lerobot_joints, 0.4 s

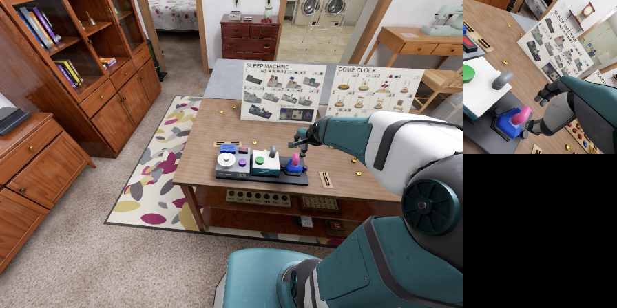R joints 5 -2 129 16 -10, 503 -31 137, 0 -10 -99, 100 5 0, 42, tips 15 18 124, 24 75 125, 7 76 125. Torso joints 485. Base. Head 7 50. Camera 17 182 653, 64 8 -76, 12 -99 0
{"j1.pos": 5.2, "j2.pos": -2.1, "j3.pos": 129.0, "j4.pos": 15.7, "j5.pos": -9.9, "grip.pos": 44, "thumb_x.pos": 14.7, "thumb_y.pos": 18.0, "thumb_z.pos": 124.4, "index_x.pos": 24.1, "index_y.pos": 75.2, "index_z.pos": 125.4, "middle_x.pos": 6.5, "middle_y.pos": 75.7, "middle_z.pos": 125.4, "t1.pos": 485.0, "forward.pos": 0.0, "left.pos": 0.0, "turn_left.pos": 0.0, "pan.pos": 6.7, "tilt.pos": 49.6}

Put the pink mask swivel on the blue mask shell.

{"j1.pos": 5.2, "j2.pos": -6.1, "j3.pos": 124.2, "j4.pos": 24.5, "j5.pos": -9.8, "grip.pos": 65, "thumb_x.pos": 14.7, "thumb_y.pos": 8.3, "thumb_z.pos": 124.4, "index_x.pos": 24.0, "index_y.pos": 85.9, "index_z.pos": 125.3, "middle_x.pos": 6.5, "middle_y.pos": 85.5, "middle_z.pos": 125.4, "t1.pos": 485.0, "forward.pos": 0.0, "left.pos": 0.0, "turn_left.pos": 0.0, "pan.pos": 6.9, "tilt.pos": 49.6}
